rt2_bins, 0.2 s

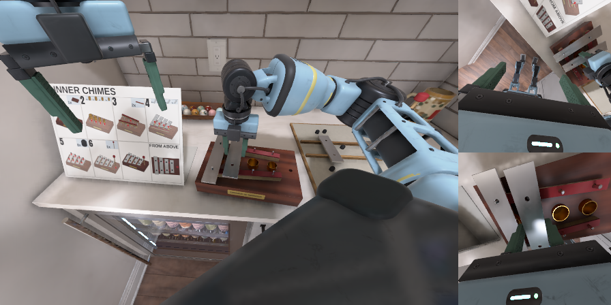R 446 -228 111, 0 0 -100, -65 -76 0, 41. L 433 -6 318, 0 0 -100, 0 -100 0, 110. Base. Camera 166 -41 439, 61 -36 -71, -51 -86 0

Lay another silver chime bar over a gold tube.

0 128 128 125 128 128 128 180 128 128 128 128 128 128 0 128 128 128
